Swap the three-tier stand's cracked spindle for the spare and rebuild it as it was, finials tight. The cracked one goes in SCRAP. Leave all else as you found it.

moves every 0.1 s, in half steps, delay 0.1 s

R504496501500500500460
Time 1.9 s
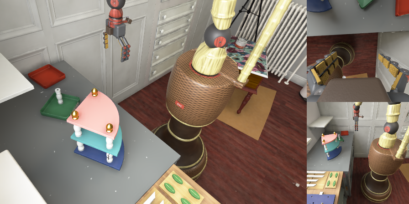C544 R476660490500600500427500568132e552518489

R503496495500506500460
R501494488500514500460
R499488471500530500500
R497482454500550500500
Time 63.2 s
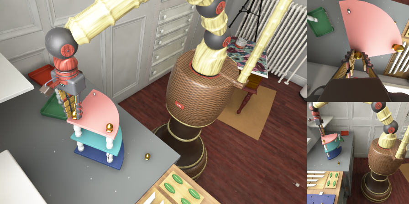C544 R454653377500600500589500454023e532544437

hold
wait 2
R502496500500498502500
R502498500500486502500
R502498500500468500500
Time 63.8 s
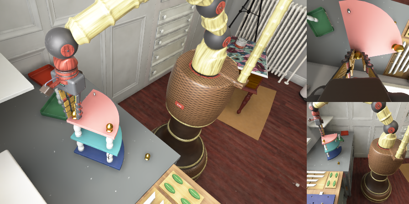C544 R454653377500600500589500454022e532544437

R501500502500438500500
R503502503500412500500
R503502503500396500500
R504502501500390500500
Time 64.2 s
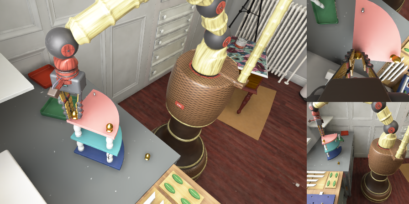C544 R454653377500600500600500491022e532544437

R504502501500388500500
R504502501502386500500
R504502501502386500500
R504502501500386500500
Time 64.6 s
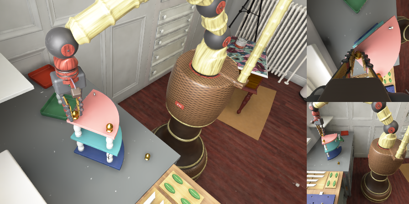C544 R454653377500600500578500563022e532544437

R504502501500386500500
R504502501500386500500
R504502501500386500500
R504502501502386500500
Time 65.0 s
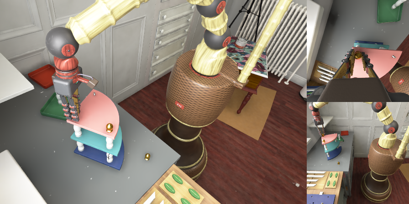C544 R454653377499600500511500599022e533544437

R504502501502386500500
R504502501502386500500
R504502501502386500500
R504502501502386500500
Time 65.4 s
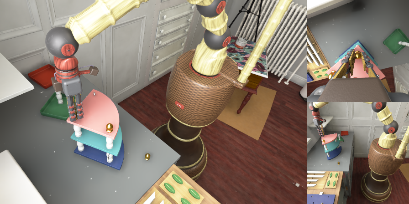C544 R454653377500600500437500578022e532544438

R504502501502388500500
R504502501502388500500
R504502501501386502500
R504502501501386502500
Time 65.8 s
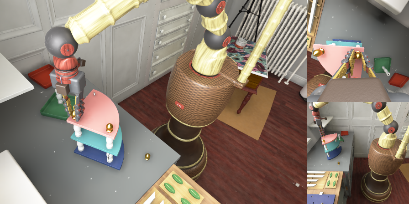C544 R454653377500600500402500521022e532544437

R504502501501386502500
R504502501501386502500
R503500503500386502500
R503500503500386502500
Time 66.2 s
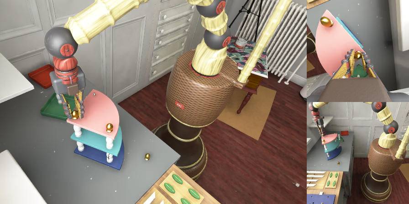C544 R454653377500600500422500438022e532545437

R503500503500386500500
R503500503500388500500
R503500503500398500500
R503500503500410500500
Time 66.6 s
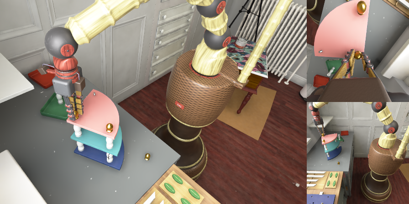C544 R454653377500600501488500401022e532544437

R503500503500434500500
R503500503500458500500
R503500503500480500500
hold
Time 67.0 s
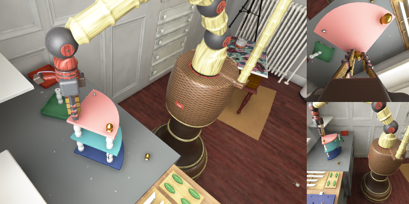C544 R454653377500600500536501407022e532544437

hold
R503500503500502500512
hold
hold
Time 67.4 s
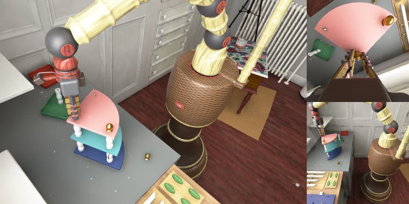C544 R454653377500600500538501408022e533544437

hold
hold
hold
hold
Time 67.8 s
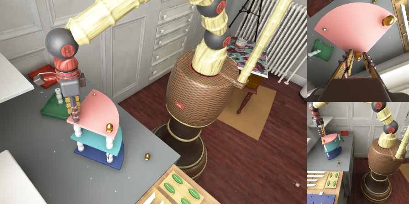C544 R454653377500600501538501408034e533544437

hold
R502498500500502502500
R502498500500514502500
R502496500500532500500
R501496502500562500500
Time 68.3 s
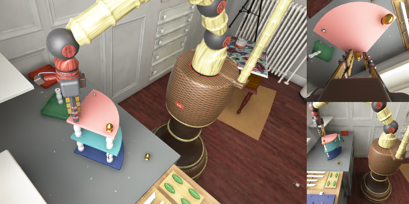C544 R454653377499600500532501405034e533544437

R501496502500586500500
R501496502498604500500
R501496502498610500500
R501496502500614500500
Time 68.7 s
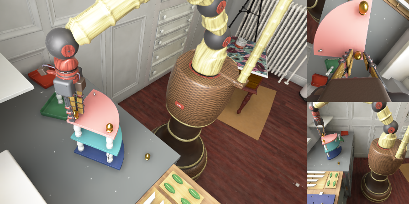C544 R454653377500600500473500404035e533544437

R501496502500614500500
R502496500500614500500
R502496500500612500500
R502496500500612500500
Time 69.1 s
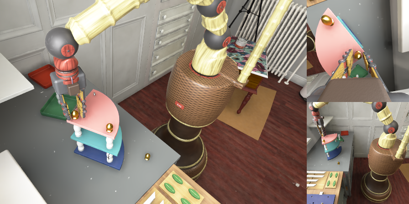C544 R454653377500600500413500451035e533544438

R501496502500614500500
R503496503500614500500
R503496503500614502500
R501496502500612502500
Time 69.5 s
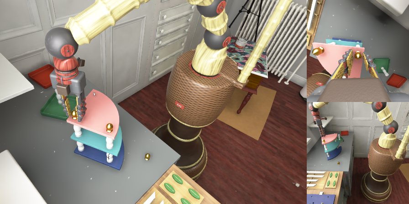C544 R454653377500600501404500527035e533545437

R501496502498612500500
R502496500498614500500
R502498500500614500500
R502496500500614500500
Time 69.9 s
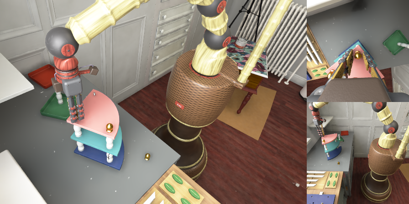C544 R454653377499600500451499587035e533544438

R501496502500612500500
R501496502498612500500
R501496502498614500500
R501496502500614500500
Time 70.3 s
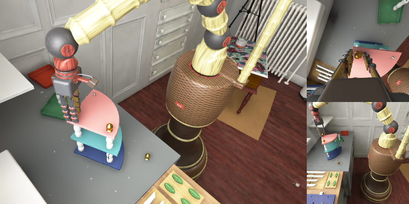C544 R454653377500600500526500597035e533545437

R501496502500614500500
R504496501500612502500
R504496501500614502500
R502494500500614500500
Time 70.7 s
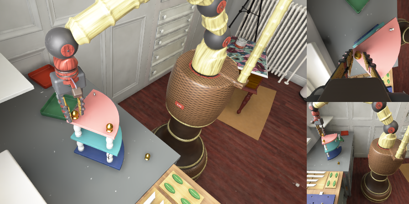C544 R454653377499600501587500550035e533545437

R501496502498612500500
R500496502498602500500
R501496502500588500500
R501496502500564500500
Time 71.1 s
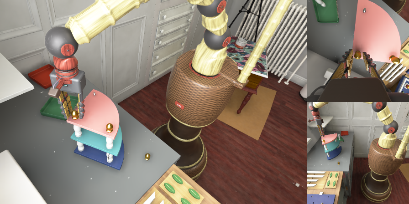C544 R454652377500600500598500478035e533544438

R504498501500542502500
R504498501500520502500
hold
R501496502
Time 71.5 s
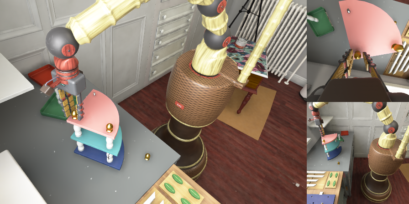C544 R454653377499600500589501454035e533544438

Re486504488
hold
hold
hold
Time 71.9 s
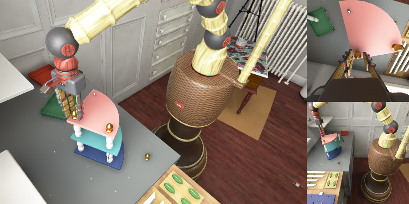C544 R454653377499600500589501454035e533544437

R501496502500500500466
hold
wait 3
R501496502500498500500
R501498502500486500500
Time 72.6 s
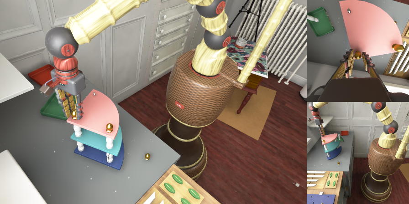C544 R453653377499600501589501454026e533544437

R501498502500468500500
R501500502500438500500
R501502502500412500500
R501502502500396500500
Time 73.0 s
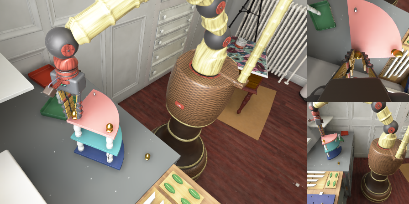C544 R454653377499600501595501467023e532544437

R501502502500390500500
R501502502500388500500
R501502502500386500500
R501502502502386500500
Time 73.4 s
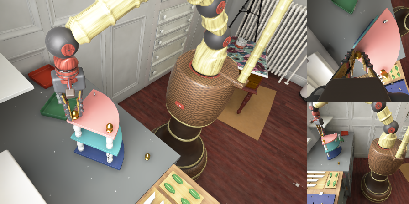C544 R454653377499600500589500546022e532544437

R501502502502386500500
R501502502500386500500
R501502502500386500500
R501502502500386500500
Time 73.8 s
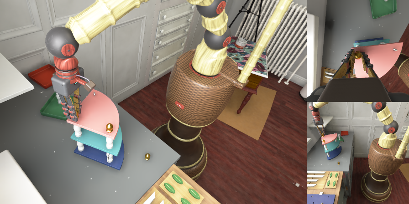C544 R454652377499600500530500595022e532544437

R501502502502386500500
R502502500502386500500
R502502500502386500500
R502502500500386500500
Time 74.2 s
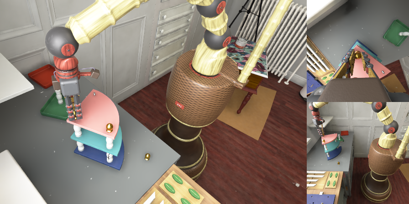C544 R454652377499600500454499589022e532544437

R501502502500386500500
R502502500500386500500
R502502500502386500500
R502502500502386500500
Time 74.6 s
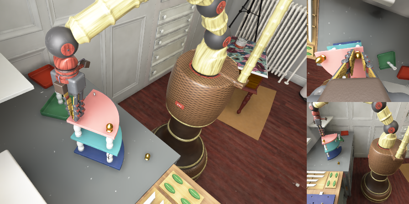C544 R454652377500600500408500540022e532544437

R504502501500386500500
R504502501500386500500
R504502501500386500500
R503502503500386500500
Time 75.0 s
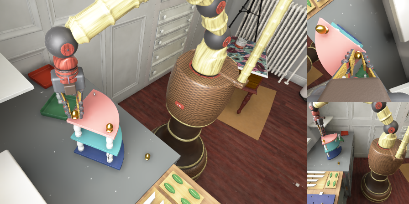C544 R454652377500600500411500455022e532544437

R503500503500386500500
R503500503500386500500
R503500503500388500500
R503500503500396500500
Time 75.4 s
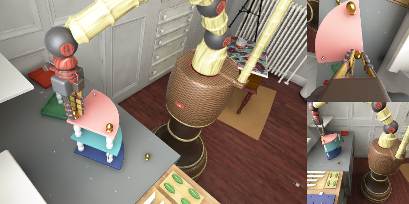C544 R454652377500600500469500405022e532544437

R503500503500410500500
R503500503500434500500
R503500503500458500500
R503502503500480500500
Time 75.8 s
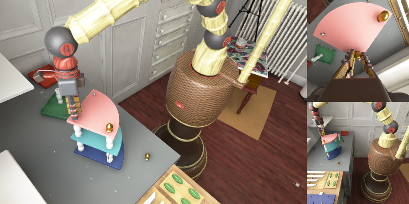C544 R454652377500600500530500405022e532544438

hold
hold
R501502502500500500512
hold
hold
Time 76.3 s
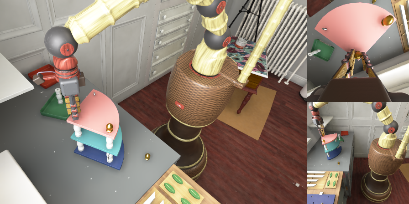C544 R454652377500600500538500408022e532544437

hold
hold
hold
hold
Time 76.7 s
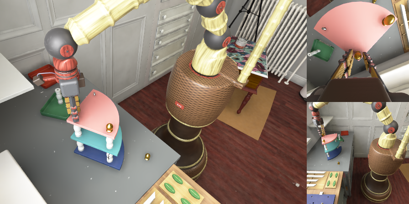C544 R453653377500600500538500408034e532545437

R504494501
R504496501500502502500
R502496500500514502500
R501496502500532500500
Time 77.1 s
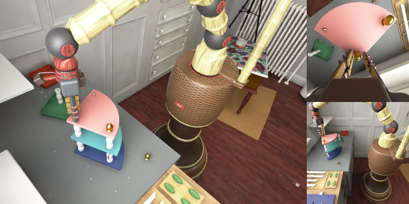C544 R454653377499600500537500407034e533544437

R501496502500562500500
R501496502500588500500
R502496500500604500500
R502496500500610500500
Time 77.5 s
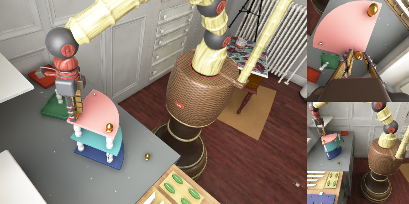C544 R454653377499600500491500400034e533544437

R501496502500614500500
R501496502500614500500
R501496502500614500500
R504496501500612500500
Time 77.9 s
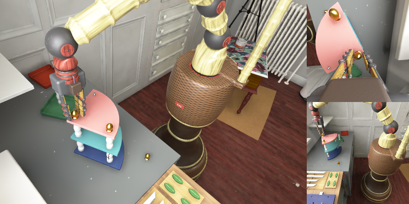C544 R454653377500600501424500435034e532544437

R502496500500612502500
R501496502500614502500
R501496502498614500500
R501496502498614500500
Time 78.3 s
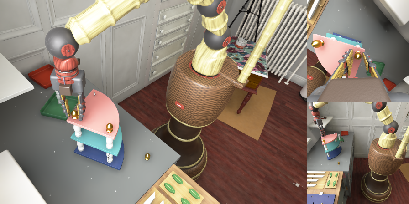C544 R454653377499600501400499508034e533544437

R501496502500612500500
R503496503500612500500
R504496501500614500500
R502496500500614500500
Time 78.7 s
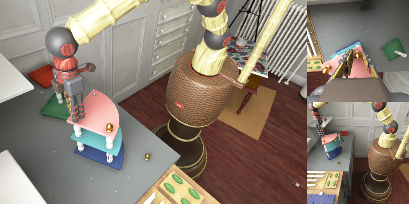C544 R454652377500600500434499576034e533544437

R501498502500614500500
R501498502498614500500
R501496502498614500500
R501494502500612500500
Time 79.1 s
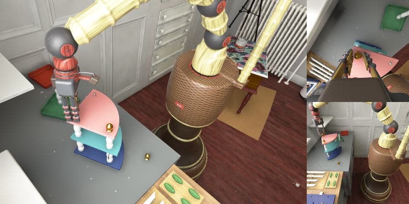C544 R454653377500600500508500600034e533545437

R501496502500612500500
R502496500500614500500
R502496500500614502500
R502496500500614502500
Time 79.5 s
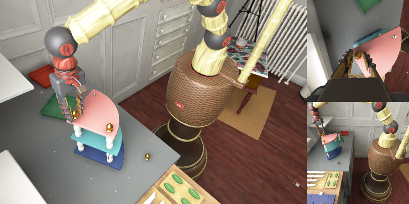C544 R453652377500600501576500565034e532545437

R503496503500612500500
R503496503498610500500
R501496502500602500500
R501496502500590500500
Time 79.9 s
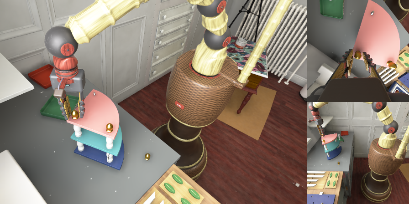C544 R454652377500600500600500494034e533544438

R502496500500566500500
R502498500500542502500
R502496500500520502500
hold
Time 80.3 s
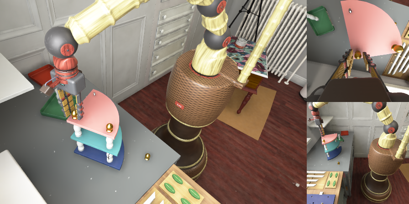C544 R453652377499600501589501454034e533545437

R501496502
hold
hold
hold
R501496502500500500466
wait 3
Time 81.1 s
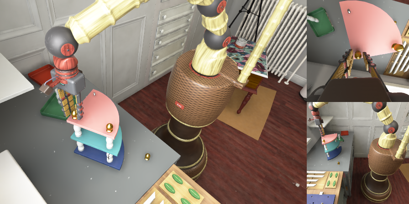C544 R453652377499600501589501453034e533544438

hold
R504498501
hold
hold
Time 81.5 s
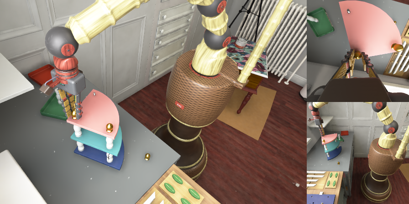C544 R454652377499600501589501453023e533544437

hold
hold
hold
hold
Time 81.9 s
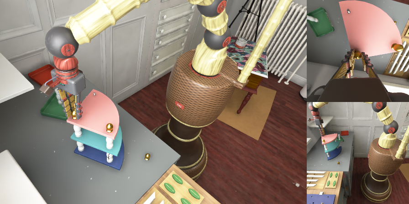C544 R454652377499600501589501454022e533544437

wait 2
R501498502500496500500
R501498502500484500500
R501498502500468500500
R501500502500440500500
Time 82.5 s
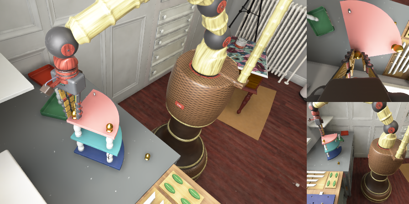C544 R454652377499600501590501457022e533544437

R501502502500414500500
R501502502500396500500
R501502502500388500500
R501502502500386500500
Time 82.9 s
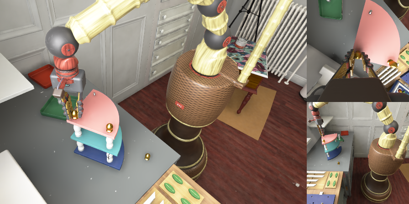C544 R454652377499600500600501509022e533544438

R501502502500386500500
R501502502502386500500
R501502502502386500500
R501502502500386500500
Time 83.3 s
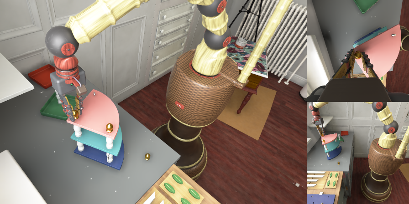C544 R454652377499600500564500576022e533545438

R501502502500386500500
R501502502502386500500
R501502502502386500500
R502502500502386500500
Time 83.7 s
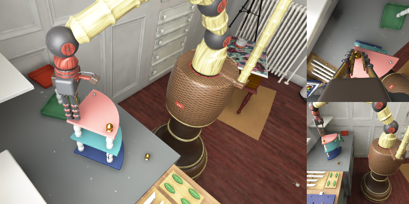C544 R454652377499600500492500600022e533544438

R502502500502386500500
R502502500502386500500
R503502503500386500500
R503502503500386500500
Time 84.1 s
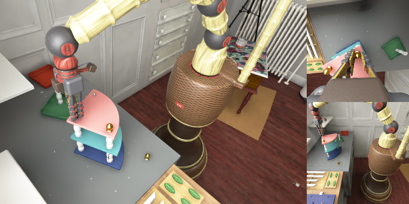C544 R454652377499600500424499565022e533545438

R503502503500386500500
R501500502502386500500
R501500502502386500500
R502498500502386500500
